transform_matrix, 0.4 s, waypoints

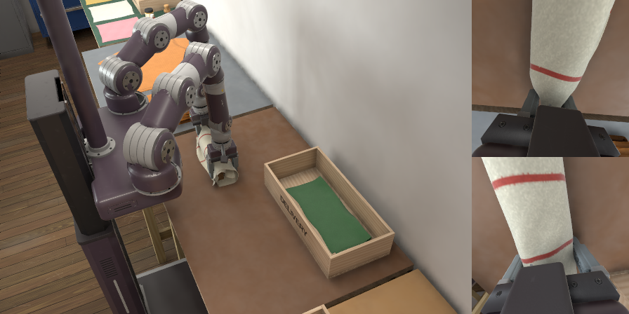R 318 72 818, -4 0 -100, 100 -7 -4, 80. L 330 306 817, 0 0 -100, -100 7 0, 38. Base. Camera -11 -1060 1923, 24 71 -66, 93 -37 -6
right matrix: 0.066 0.997 -0.040 0.318 0.998 -0.066 0.004 0.072 0.001 -0.040 -0.999 0.818; gripper: 0.080
left matrix: -0.071 -0.997 0.003 0.330 -0.997 0.071 0.004 0.306 -0.004 -0.003 -1.000 0.817; gripper: 0.038
base: 0.000 0.000 0.000

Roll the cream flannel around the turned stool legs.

right matrix: 0.068 0.997 -0.032 0.319 0.998 -0.068 0.004 0.072 0.002 -0.033 -0.999 0.816; gripper: 0.078
left matrix: -0.070 -0.998 0.001 0.331 -0.998 0.070 0.002 0.304 -0.002 -0.001 -1.000 0.816; gripper: 0.030
